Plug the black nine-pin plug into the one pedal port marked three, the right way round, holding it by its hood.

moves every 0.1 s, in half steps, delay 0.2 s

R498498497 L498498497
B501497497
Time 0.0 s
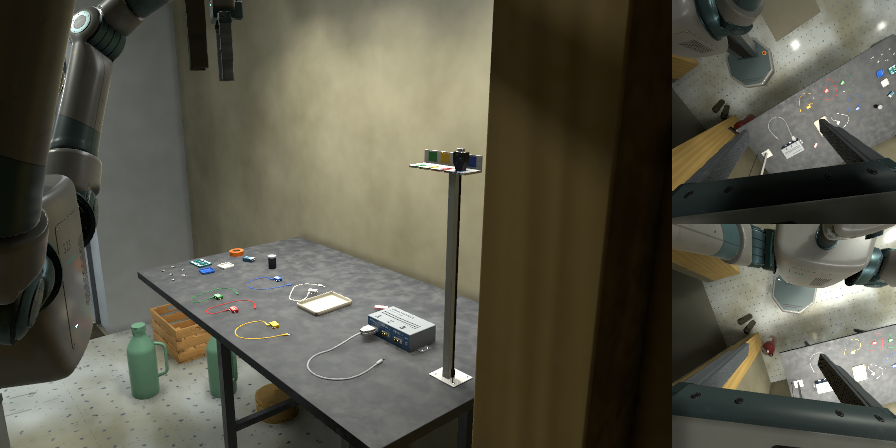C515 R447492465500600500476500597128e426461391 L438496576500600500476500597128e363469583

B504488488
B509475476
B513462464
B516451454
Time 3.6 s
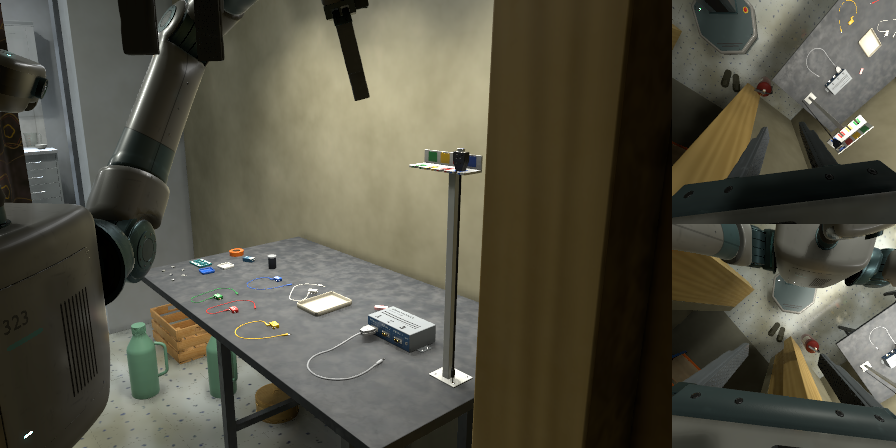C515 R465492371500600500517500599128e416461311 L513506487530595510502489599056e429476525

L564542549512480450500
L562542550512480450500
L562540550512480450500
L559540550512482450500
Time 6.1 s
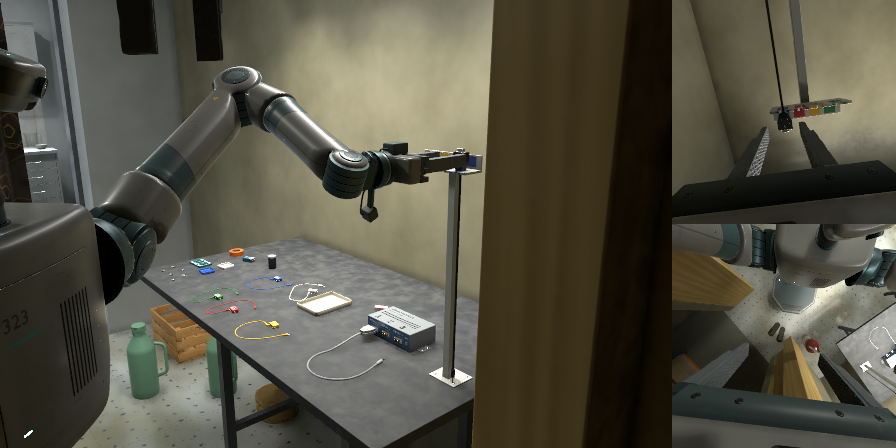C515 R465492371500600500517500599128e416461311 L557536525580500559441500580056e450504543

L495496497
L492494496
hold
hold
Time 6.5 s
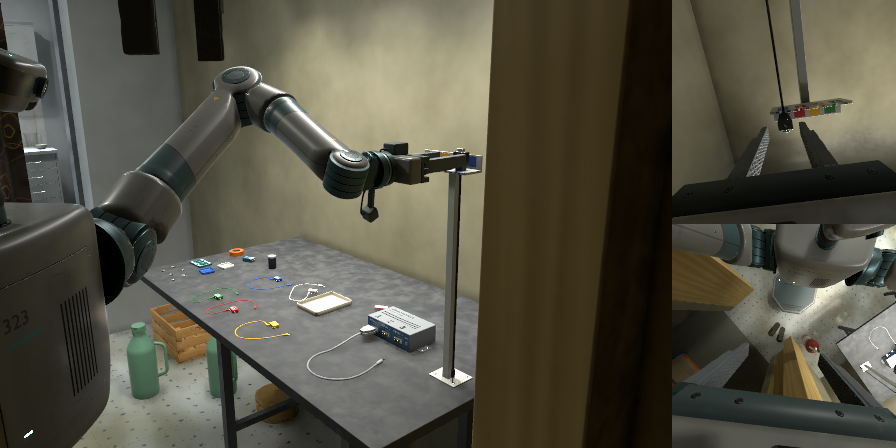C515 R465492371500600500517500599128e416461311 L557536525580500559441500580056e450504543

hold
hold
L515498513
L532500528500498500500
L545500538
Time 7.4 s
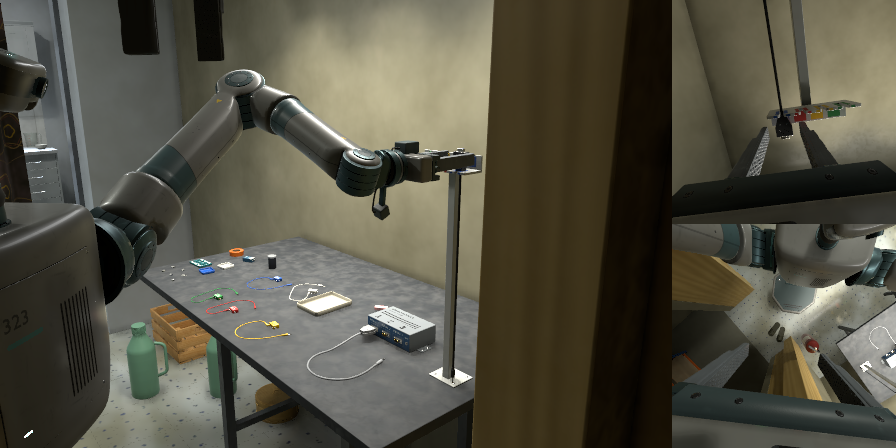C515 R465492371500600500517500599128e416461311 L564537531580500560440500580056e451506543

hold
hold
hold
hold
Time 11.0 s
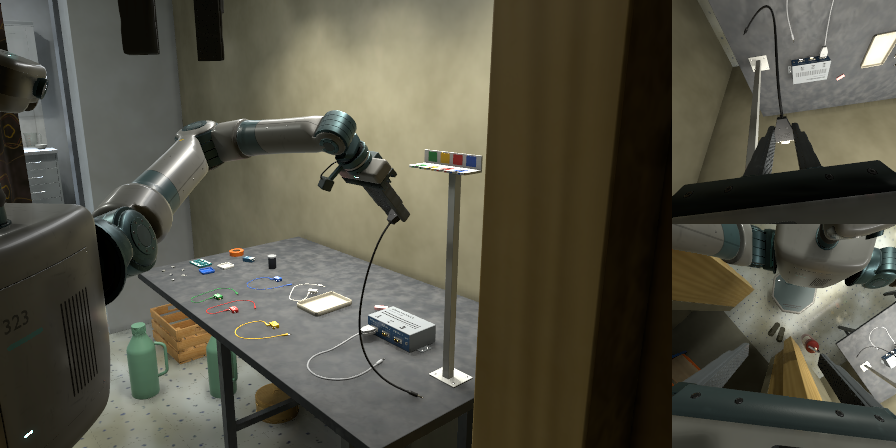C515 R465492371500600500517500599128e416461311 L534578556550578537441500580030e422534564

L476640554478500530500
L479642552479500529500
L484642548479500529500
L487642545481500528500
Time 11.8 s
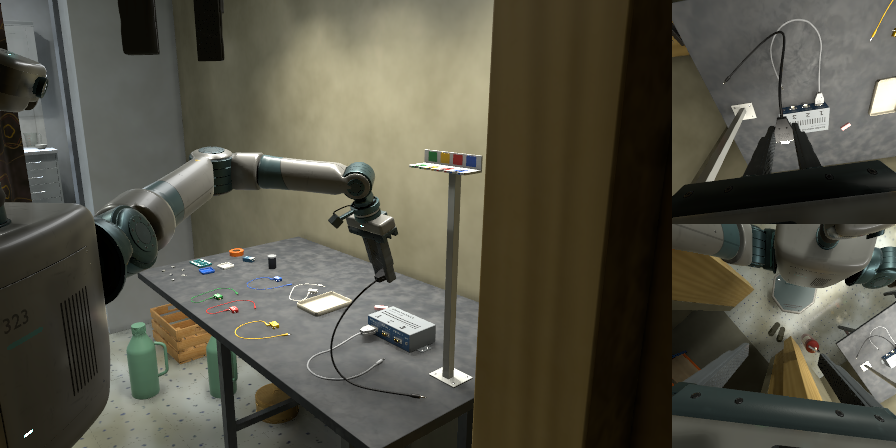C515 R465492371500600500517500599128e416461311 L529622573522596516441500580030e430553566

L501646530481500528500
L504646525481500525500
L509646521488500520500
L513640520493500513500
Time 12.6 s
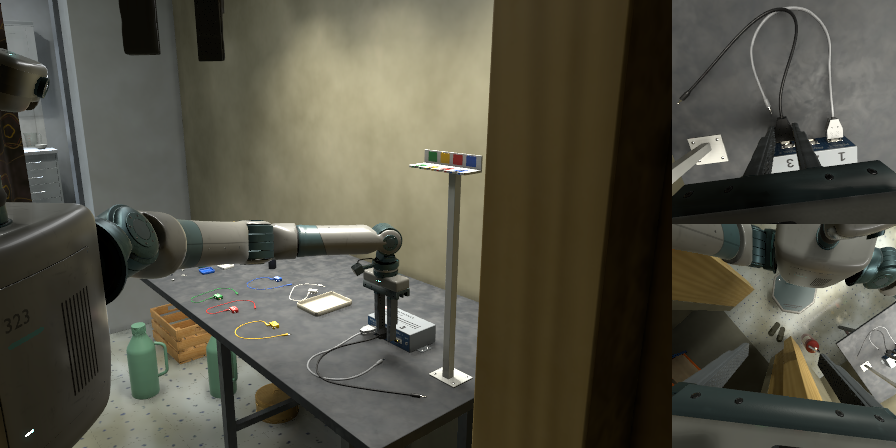C515 R465492371500600500517500599128e416461311 L531666582500600499441501580030e451590555

hold
hold
hold
hold
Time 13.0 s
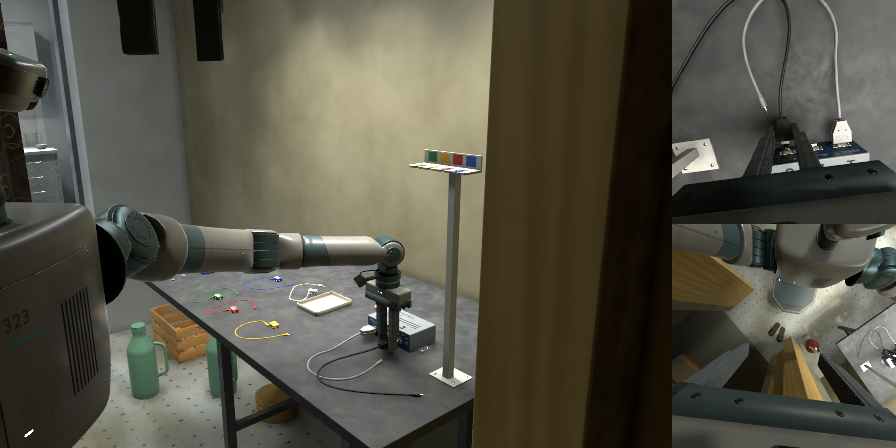C515 R465492371500600500517500599128e416461311 L532670583500600500441500580030e452591554

hold
hold
hold
hold
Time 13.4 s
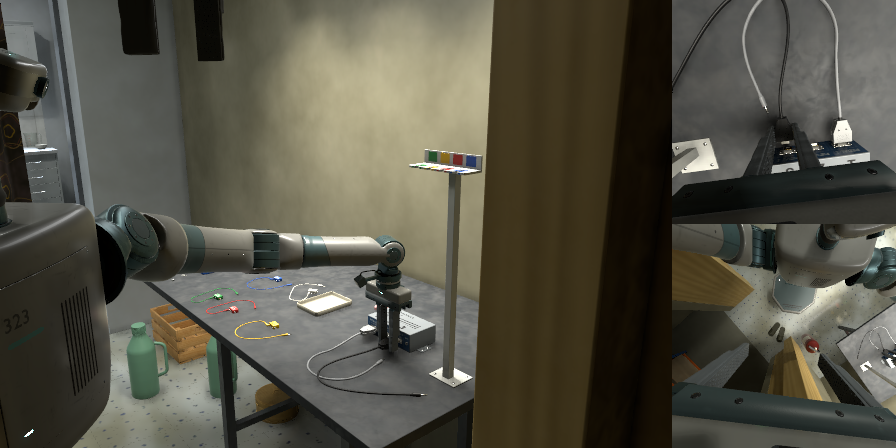C515 R465492371500600500517500599128e416461311 L532670583501600500441500580030e452591554

hold
hold
hold
hold
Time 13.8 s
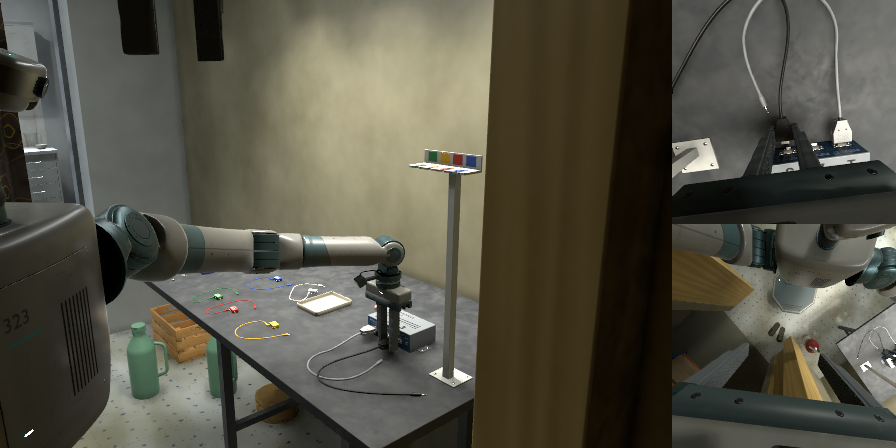C515 R465492371500600500517500599128e416461311 L532670583501600500441500580030e452591554

hold
hold
hold
L498498501
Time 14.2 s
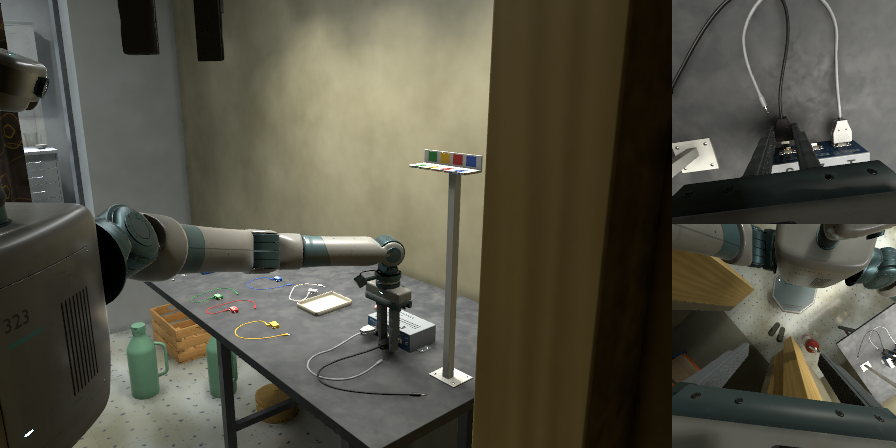C515 R465492371500600500517500599128e416461311 L532670583501600500440500580030e452591554

L501500504498500501500
L505500506
L508500507
L511498507
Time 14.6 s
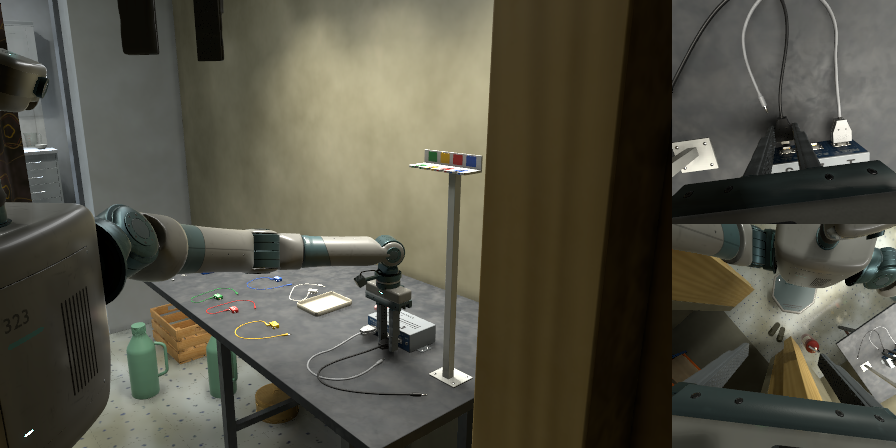C515 R465492371500600500517500599128e416461311 L532670584500600500441500580030e454592553

L509496508501498502500
L508496507
L508496507
L508496507
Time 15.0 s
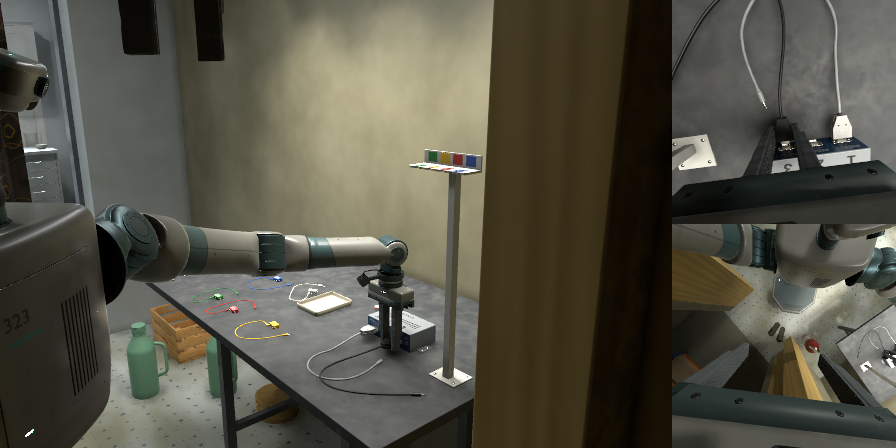C515 R465492371500600500517500599128e416461311 L534671585499600499440500580030e457592551

L511496507502500499500
L512496509
L513496510
L513496510
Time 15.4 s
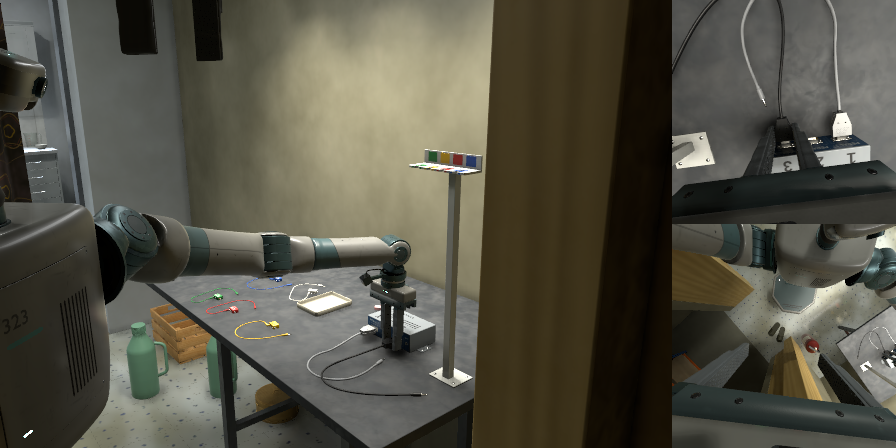C515 R464492371500600500517500599128e416461311 L535671585498600499440500580030e461593549

hold
L507496505
L504496502
L500496500
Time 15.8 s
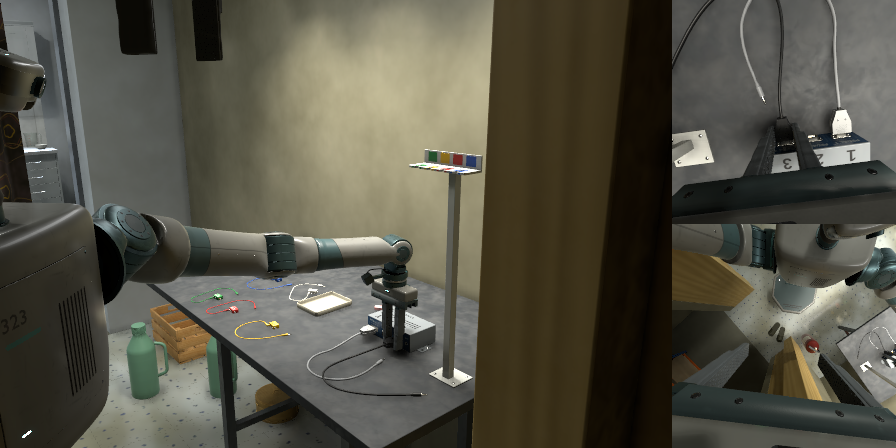C515 R464492371500600500517500599128e416461311 L536671586498600499440500580030e462593548

L495496497
L492496493
hold
hold
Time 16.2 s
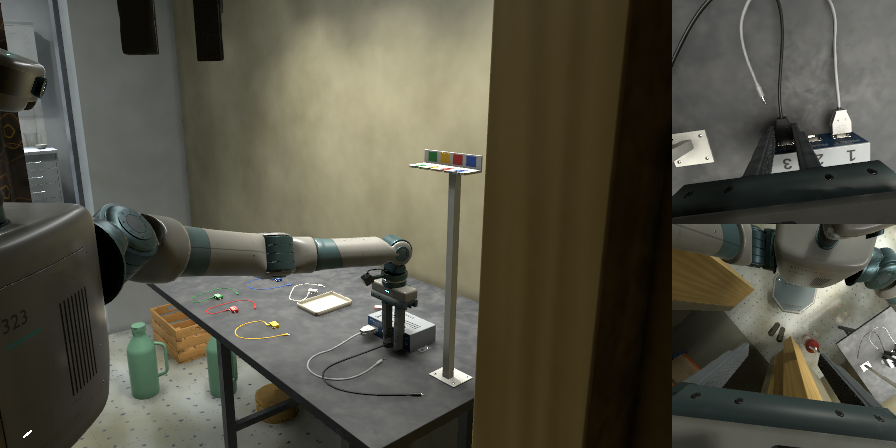C515 R465492371500600500517500599128e416461311 L536671586499600500440499580030e460593549

hold
hold
hold
L496496495498500501518
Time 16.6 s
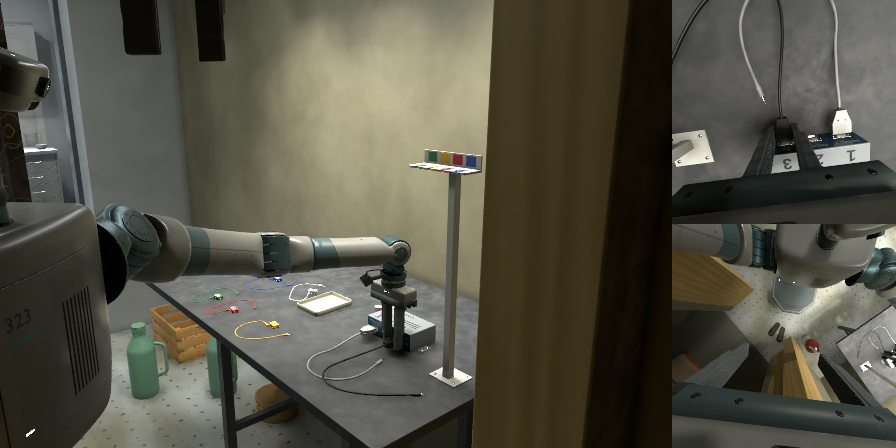C515 R465492371500600500517500599128e416461311 L536671586500600500440500580030e459593550

L498494497
L499484498
L498468501
L496440498
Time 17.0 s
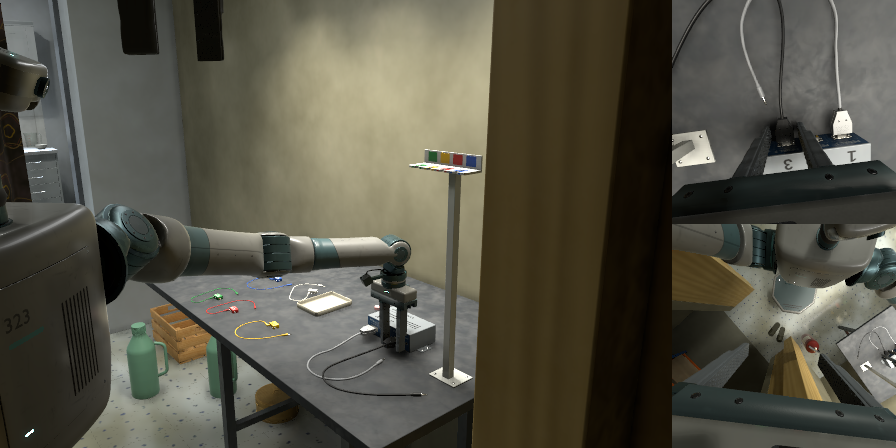C515 R465492371500600500517500599128e416461311 L536670586499600500440500580048e459592550

L492410496
L485378491
L482364486
L480372485
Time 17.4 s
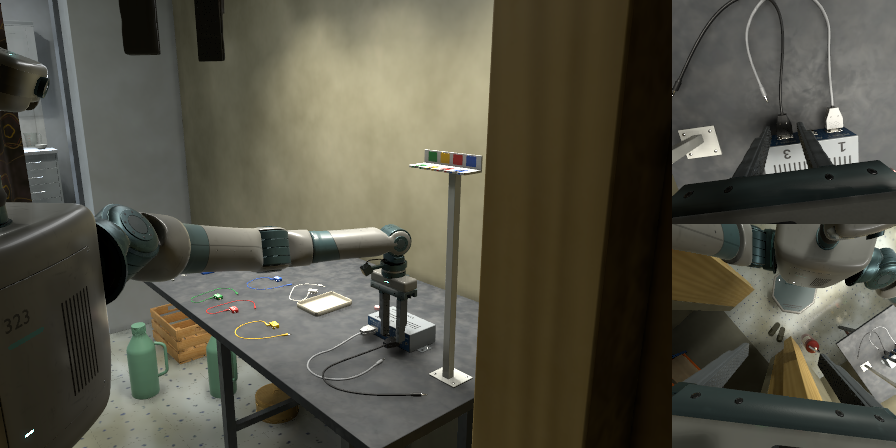C515 R465492371500600500517500599128e416461311 L535659586499600500440500580048e457588552

L483394488
L488432491
hold
hold
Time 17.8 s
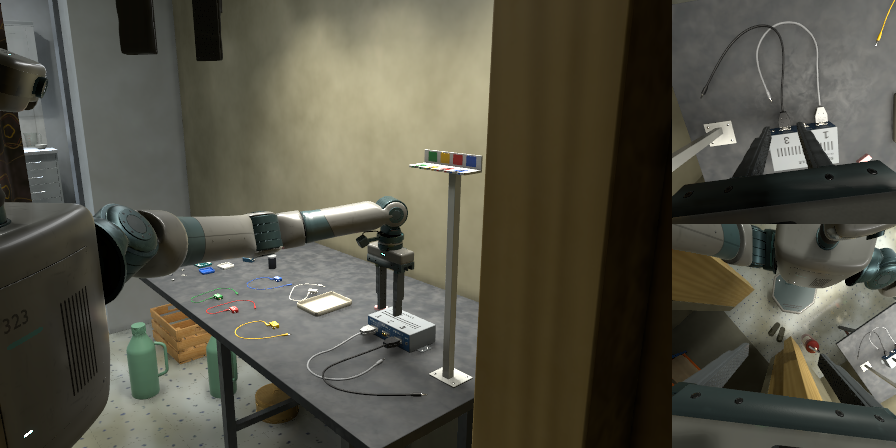C515 R465492371500600500517500599128e416461311 L533642584499600500440500580048e453581556

hold
hold
hold
hold
L496496498
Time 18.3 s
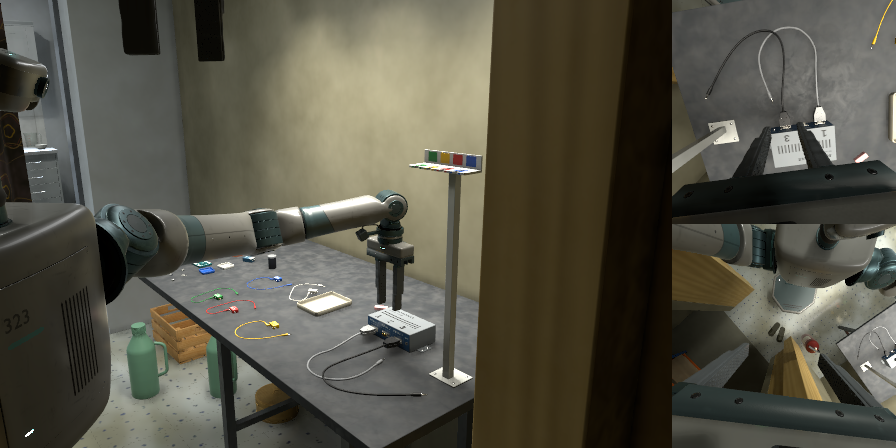C515 R465492371500600500517500599128e416461311 L533641584499600500440500580048e453581556

hold
hold
hold
hold
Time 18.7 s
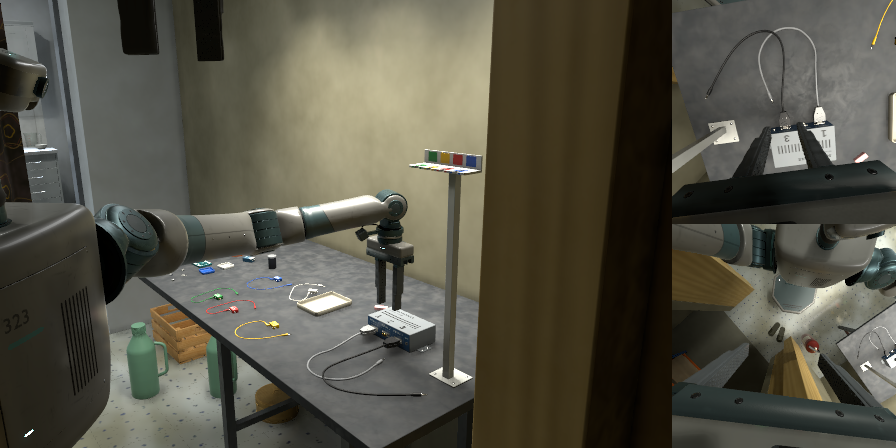C515 R465492371500600500517500599128e416461311 L533641584499600500440500580048e453581556

hold
hold
hold
hold
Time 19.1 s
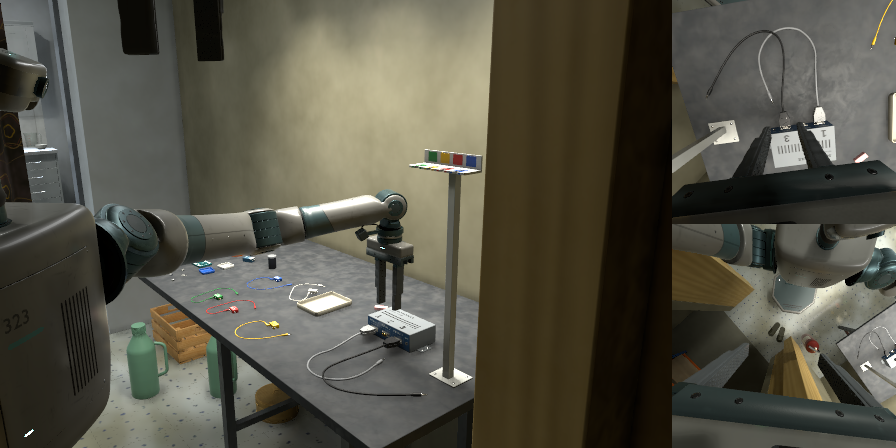C515 R465492371500600500517500599128e416461311 L533640584499600500440500580048e453581556

done
